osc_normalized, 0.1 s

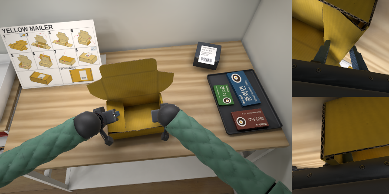R 692 -474 23, 51 -4 -86, 8 100 0, 9. L 710 -253 71, 51 -29 -81, 7 95 -30, 47. Base. Camera 298 -343 832, 52 -8 -85, -22 -97 -4

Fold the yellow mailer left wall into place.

[0.000, 0.000, 0.000, 0.000, 0.000, 0.000, 0.86, 0.002, 0.007, -0.039, 0.110, -0.008, 0.000, 0.31, 0.000, 0.000, 0.000]
